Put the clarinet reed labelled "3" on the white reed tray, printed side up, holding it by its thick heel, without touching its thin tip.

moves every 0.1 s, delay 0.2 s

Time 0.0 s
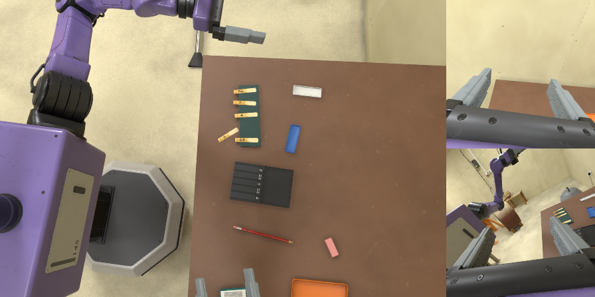C579 R501689226482507598591538514094e442640152 L520653347599507487487503401094e409704383

hold
L505506500500499501500
L514516499499497504500
L524530497498494507500
L531542494498491509500
L532550491498490510500
L530553487498490511500
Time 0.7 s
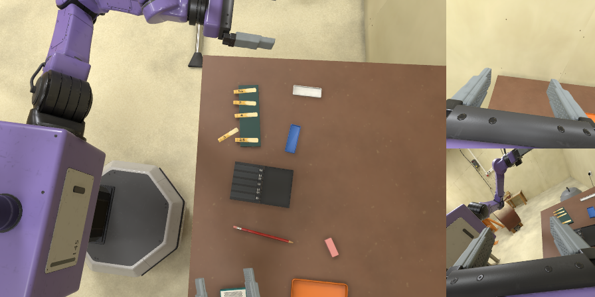C579 R501689226482507598591538514094e443640152 L527663346599514493493500400094e411700385

L525555484497490511500
L521556481497489511500
L516557479497489511500
L511557477498490511500
L505557476498490511500
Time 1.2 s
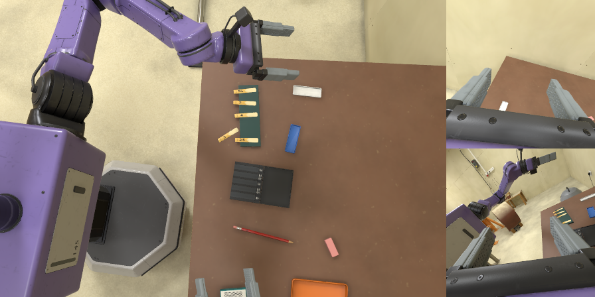C579 R501689226482507598591538514094e442640152 L539688339595531508510495401094e423689386

L500557475498490511500
L493557474497490511500
L487556474497490511485
L480554475497490511500
L475552476498490511475
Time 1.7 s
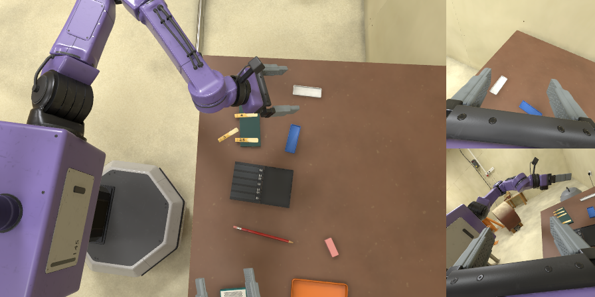C579 R501689226482507598591538514094e442640152 L539714327586547521527494404089e441676382

L468550477498490511500
L463548479498491511484
L457544481497491511500
L453540484498491510485e524503483
L449536487498492510500
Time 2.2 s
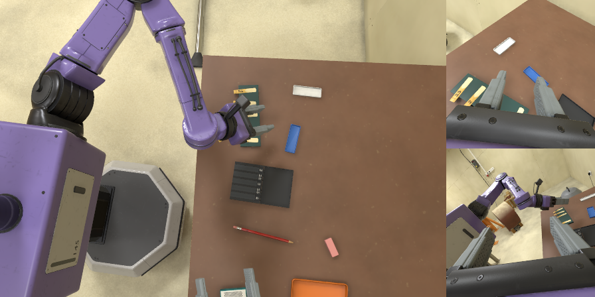C579 R501689226482507598591538514094e442640152 L524737317573561531542496409048e457671372

L446533490498492509500
L451526493498493508500
L459520495499495506500
L473512498499497504500
hold
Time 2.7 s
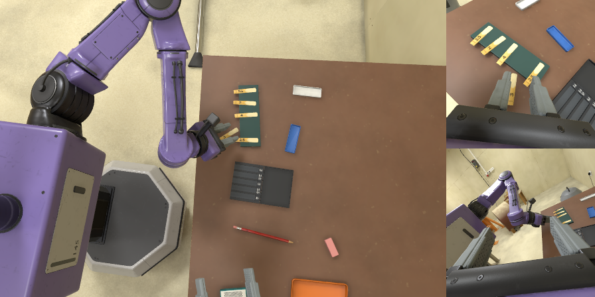C579 R501689226482507598591538514094e443640152 L502751312561570537553499415033e464674366

hold
L500500500500499501500
hold
hold
L501501500500500500497
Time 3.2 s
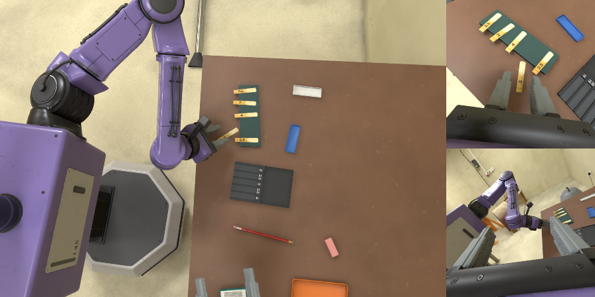C579 R501689226482507598591538514094e443640152 L498753312558572538554500416033e465674365

L504509501500501500496
L508516502500501500497
L508518502
L506514502500500500497
L503509501
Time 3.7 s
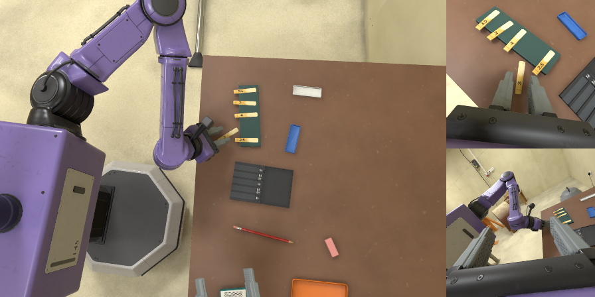C579 R501689226482507598591538514094e442640152 L501757312558572538554500416027e466676365

L501506501
hold
hold
hold
L500501500500500500497
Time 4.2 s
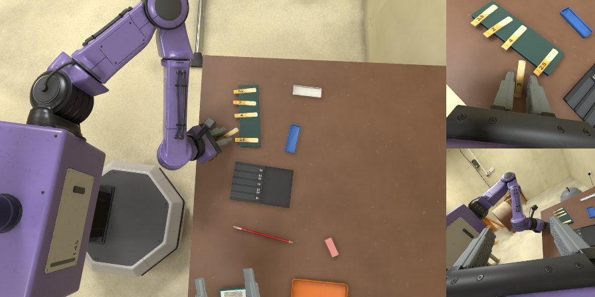C579 R501689226482507598591538514094e443640152 L501760313559572537554500416024e467678364

hold
hold
L500502500500500501497
hold
L500502501500500501497
hold
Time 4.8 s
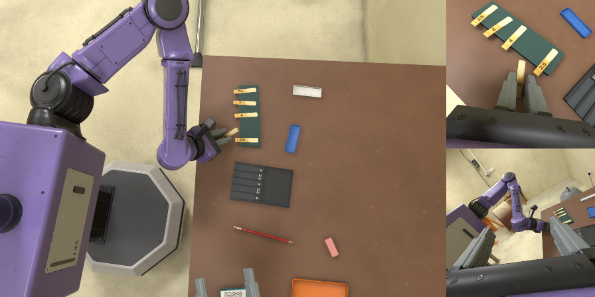C579 R501689226482507598591538514094e443640152 L501760313559572538554500416018e467678364

L500501501500500500497
hold
L500501501500500500497
hold
hold
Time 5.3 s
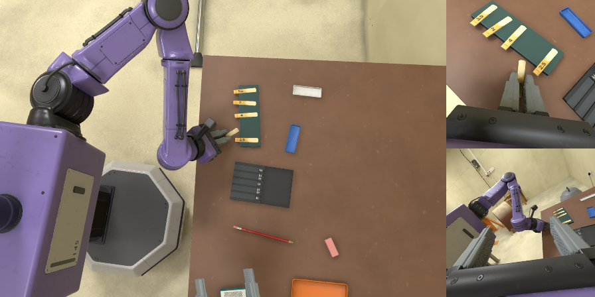C579 R501689226482507598591538514094e442640152 L501760312559572537554500416011e467678364

hold
L500496501
L500490501
L500482500
L499478500
L499483500
L500492500
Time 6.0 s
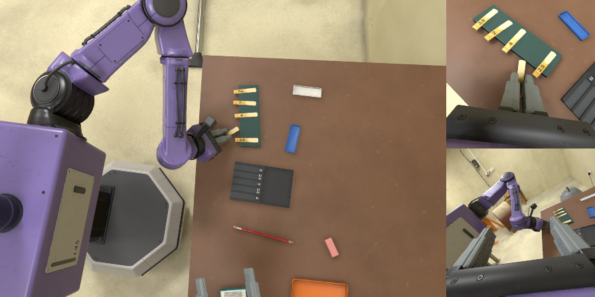C579 R501689226482507598591538514094e443640152 L501756313559572537554500416011e465675366

hold
hold
hold
L512497504500502500496
L526495508500505500509
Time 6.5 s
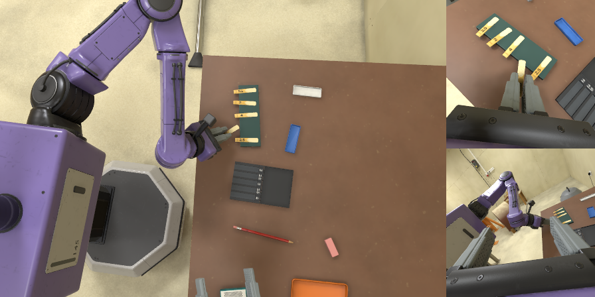C579 R501689226482507598591538514094e442640152 L501752313559572537554500416011e464674367

L542493515500509500500
L550492521499512500500
L554491526499515500500
L554492529499516500500
L552494532500517499500
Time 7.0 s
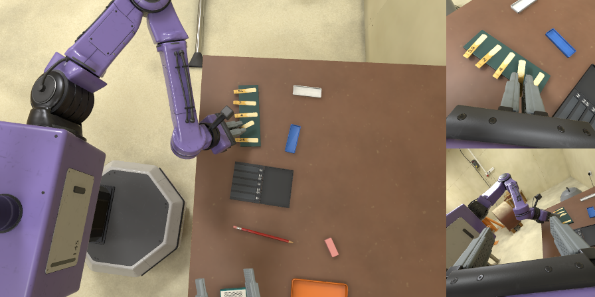C579 R501689226482507598591538514094e442640152 L517750319562572530544500410011e454676375

L550496535500517499500
L547499538500518499500
L545502539499519499500
L543506539499521500500
L541509537500521500500
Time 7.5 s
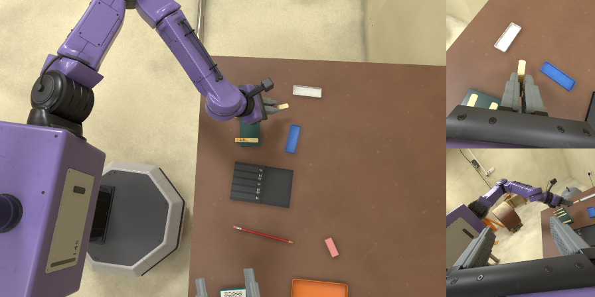C579 R501689226482507598591538514094e442640152 L540748335568573513518500402011e443680381

L534510530500518499500
L525509521500513499500
L514505511500508499500
hold
hold
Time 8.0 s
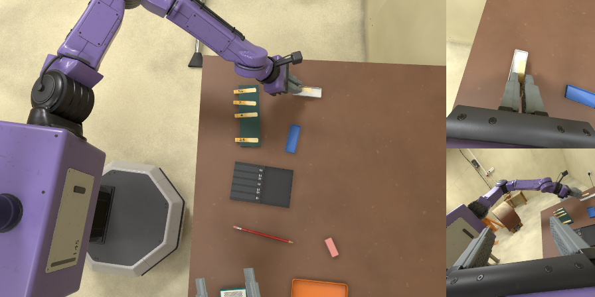C579 R501689226482507598591538514094e442640152 L555752349569572494491500400011e446679380

L500500500
hold
L501501500
L507505498500501500500
L512509497500502500500
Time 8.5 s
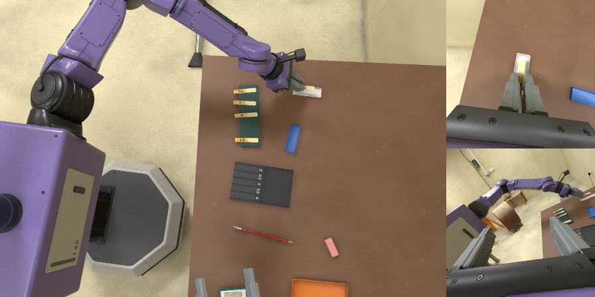C579 R501689226482507598591538514094e443640152 L556753349569572493489500401011e446679380

L512511497
L508511498
L503509499
L500506500
hold
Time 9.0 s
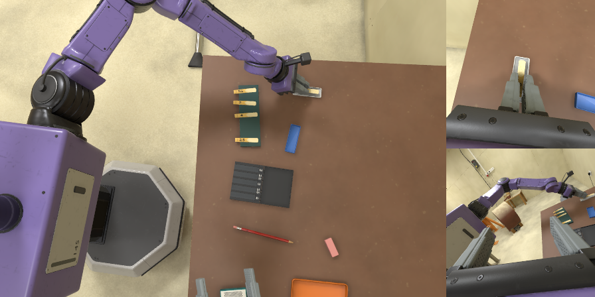C579 R501689226482507598591538514094e442640152 L560757348569572491487500401011e451679377

L500501500
hold
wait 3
L500500500500500500510
L500500500499500500505
hold
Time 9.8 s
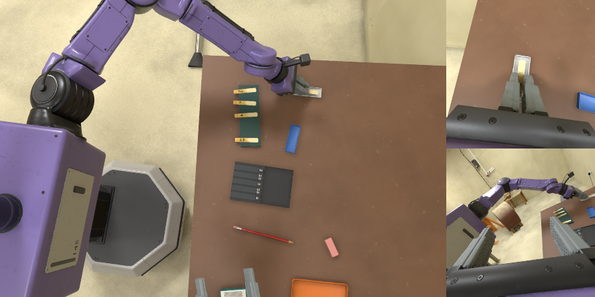C579 R501689226482507598591538514094e443640152 L560758348569572491487500401016e452679376

hold
L499496500
L498488500
L492476501500500500534
L482465503
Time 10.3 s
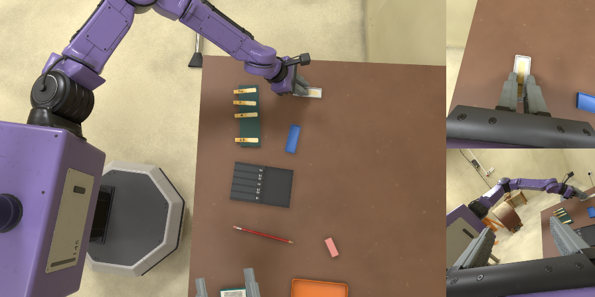C579 R501689226482507598591538514094e443640152 L560756348569572491488499401016e451679377

L473459504500501500540
L467458505500501500540
L468463504500500500523
L474472503
L483482502
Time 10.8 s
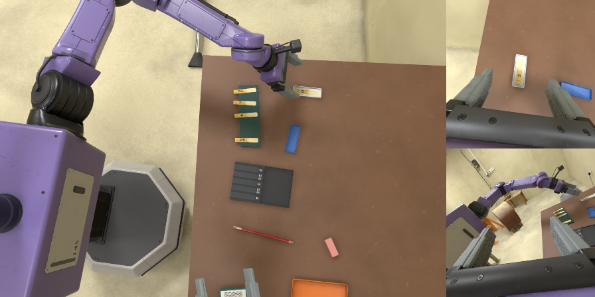C579 R501689226482507598591538514094e443640152 L548739350569572491487499401094e434683384

L491492501
hold
hold
hold
L500500500
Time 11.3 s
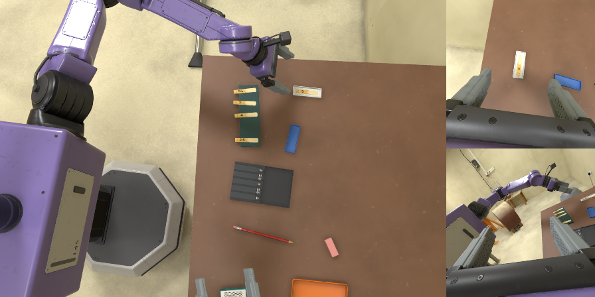C579 R501689226482507598591538514094e443640152 L544735350569572491487499401094e428686385

hold
hold
hold
hold
hold
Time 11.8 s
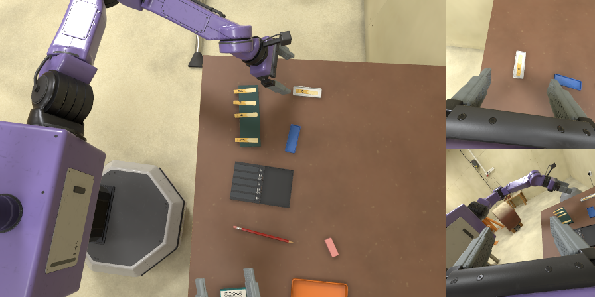C579 R501689226482507598591538514094e443640152 L544735350569572491487499401094e428686385

hold
hold
hold
hold
hold
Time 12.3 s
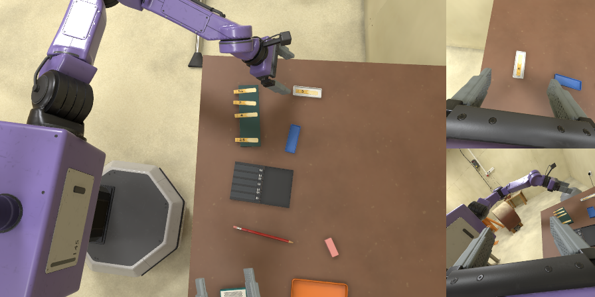C579 R501689226482507598591538514094e443640152 L544735350569572491487499401094e428686385

done
